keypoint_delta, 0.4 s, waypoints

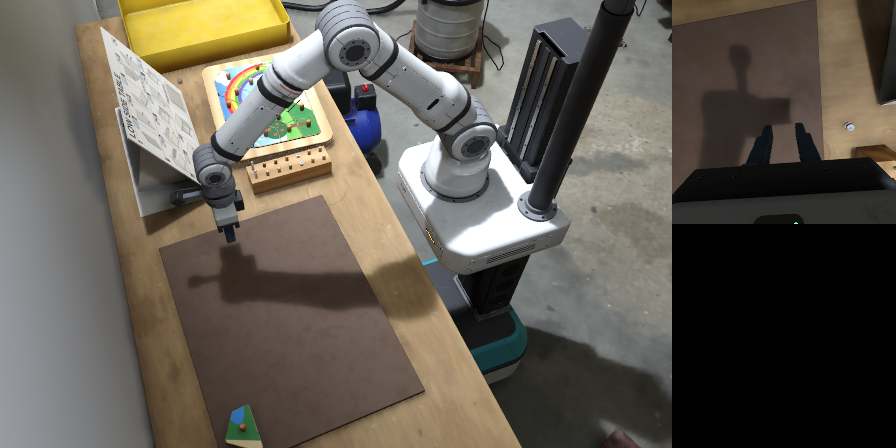R -256 1138 830, 0 100 0, -33 0 94, 30. Base. Camera 2078, -1 80 60, 100 1 0

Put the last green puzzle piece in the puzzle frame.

R521500349499499497503500499
